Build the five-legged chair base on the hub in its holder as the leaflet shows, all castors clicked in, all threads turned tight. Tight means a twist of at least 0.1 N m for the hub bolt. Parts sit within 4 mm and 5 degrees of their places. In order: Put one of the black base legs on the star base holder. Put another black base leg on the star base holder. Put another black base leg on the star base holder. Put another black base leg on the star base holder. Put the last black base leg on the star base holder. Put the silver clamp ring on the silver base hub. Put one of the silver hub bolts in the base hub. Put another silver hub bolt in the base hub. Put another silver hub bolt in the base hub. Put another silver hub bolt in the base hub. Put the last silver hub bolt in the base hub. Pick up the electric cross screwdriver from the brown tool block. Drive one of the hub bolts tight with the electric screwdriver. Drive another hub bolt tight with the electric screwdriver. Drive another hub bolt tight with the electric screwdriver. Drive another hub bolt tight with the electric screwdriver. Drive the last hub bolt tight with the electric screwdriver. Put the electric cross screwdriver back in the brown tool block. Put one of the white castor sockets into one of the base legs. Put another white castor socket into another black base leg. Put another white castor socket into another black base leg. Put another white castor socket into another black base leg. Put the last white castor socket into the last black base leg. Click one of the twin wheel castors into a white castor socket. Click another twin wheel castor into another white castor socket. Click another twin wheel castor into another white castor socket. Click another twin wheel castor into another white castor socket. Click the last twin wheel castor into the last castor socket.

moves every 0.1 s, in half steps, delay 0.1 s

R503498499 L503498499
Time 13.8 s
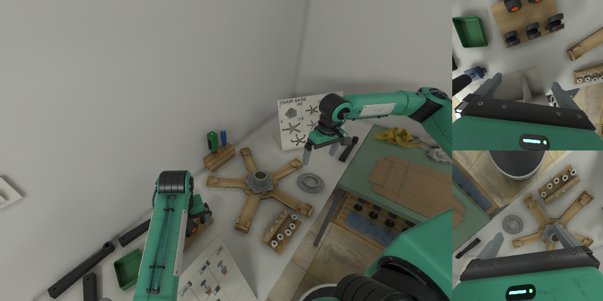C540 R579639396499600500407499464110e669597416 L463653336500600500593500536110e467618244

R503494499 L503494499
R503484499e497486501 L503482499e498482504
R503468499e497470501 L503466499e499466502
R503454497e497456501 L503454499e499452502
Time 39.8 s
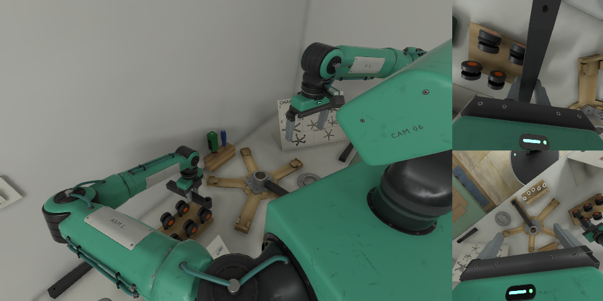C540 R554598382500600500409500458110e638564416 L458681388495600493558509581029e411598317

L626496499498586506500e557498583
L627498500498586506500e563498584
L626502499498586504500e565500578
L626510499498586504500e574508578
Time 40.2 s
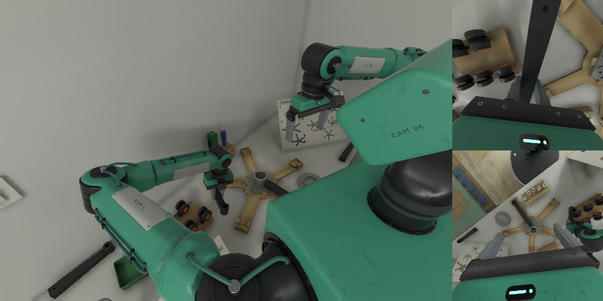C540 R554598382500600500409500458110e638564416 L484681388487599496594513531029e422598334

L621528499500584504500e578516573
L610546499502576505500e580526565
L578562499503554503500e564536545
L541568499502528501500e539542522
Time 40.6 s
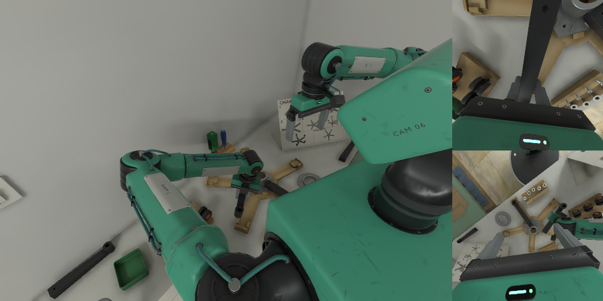C540 R555598382500600500409500458110e638564416 L509687388484599505595517473029e438600349

L513560499501510498500e520536508
L502542496
L499520497502500501500
hold
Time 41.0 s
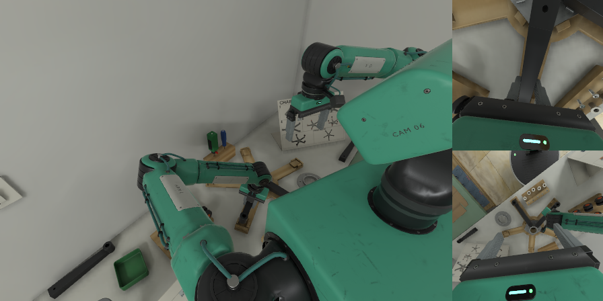C540 R554598383500600500409500458110e638564416 L515699388484599507590517461029e444607352

L501498498
hold
hold
hold
L497496497
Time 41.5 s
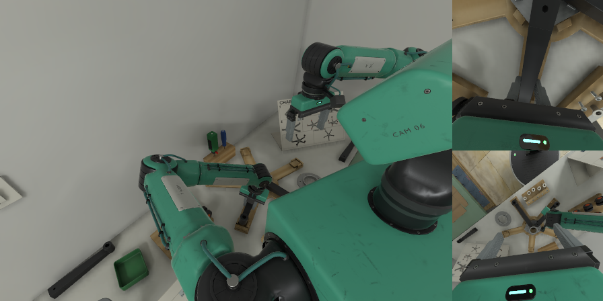C540 R555598382500600500409500458110e638564416 L515700388484598507590518461029e445608352

L495498496
hold
L499498497
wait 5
L501504503
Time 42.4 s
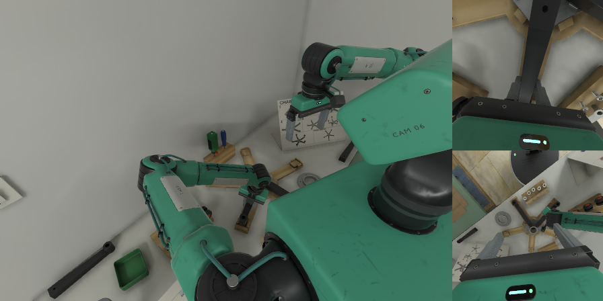C540 R555598382500600500409500458110e638564416 L514700388484598507590518461029e444608352

L502510505
L503514503
L503512499501500498500
L504510495
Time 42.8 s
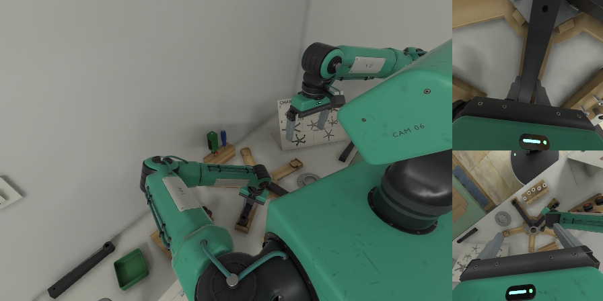C540 R555598383500600500409500458110e638564416 L515703389484598507590518461029e445610352

L507506494500500496500
L504502495496500488500
L502502496493502480500
L500504496491500479500
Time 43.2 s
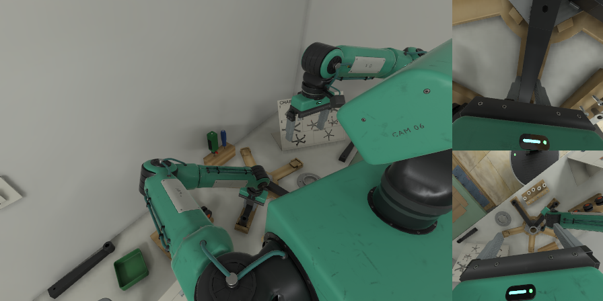C540 R555598383500600500409500458110e638564416 L515704389489599505591512460029e445611351

L499504497492500482500
hold
L498500499500500496500
hold
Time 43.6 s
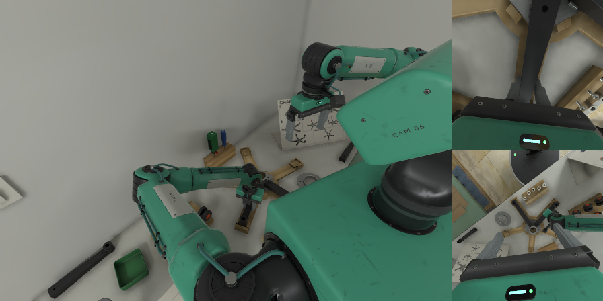C540 R555598382500600500409500458110e638564416 L515705389500600500592500460029e440614347

hold
L501500498502500501515
L501498498
hold
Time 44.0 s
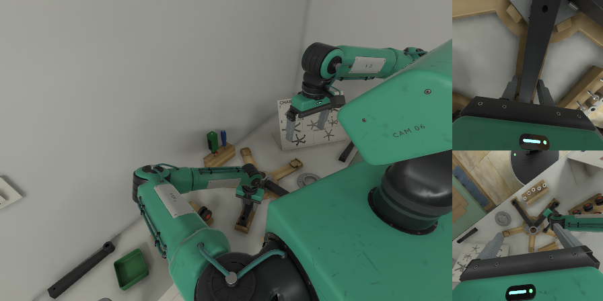C540 R555598382500600500409500458110e638564416 L515705389500600501592501460044e440614347

hold
hold
hold
L499498497
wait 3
L501474498
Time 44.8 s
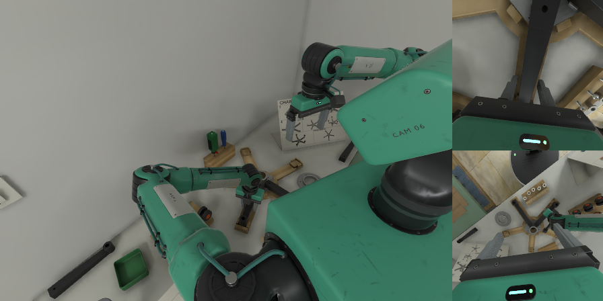C540 R555598382500600500409500458110e638564416 L515705389500600501592501460044e440613347

L495450496
L463432485499502502500e461452480
L428428469501504503500e440440461
L402430458503506503500
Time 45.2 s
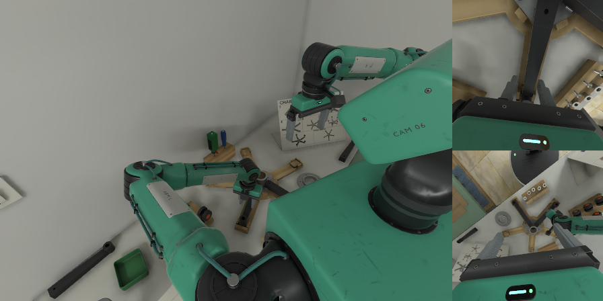C540 R555598383500600500409500458110e638564416 L510695387499600501591501459044e436608346

L390436453502506505500
L384440451502506505500
L384446451502506505500e427448404
L380456449501506507500
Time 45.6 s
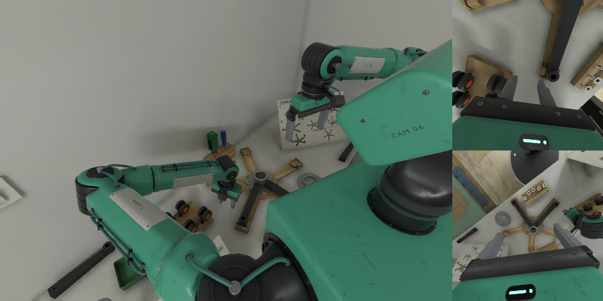C540 R554598382500600500409500458110e638564416 L488682378496600503589505455044e419596330

L378468449501506507500
L375486447501508507500
L373502446502508505500e454490378
L373514446502508505500e467494385
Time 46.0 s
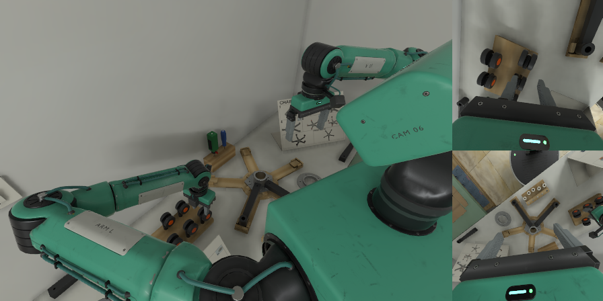C540 R554598382500600500409500458110e638565416 L462677367492600505587510451044e406590306

L377520448503506508503e474500388
L377522448503506508500e480504389
L379522447503506508500
L377520448504506506500
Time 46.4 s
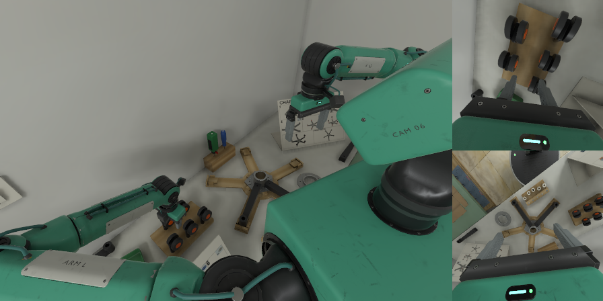C540 R554598382500600500409500458110e638564416 L436681357489599508584514447047e400589281

L377522446504508506500
L377520448504508506500
L377520448503506508500
L376520450503506508500
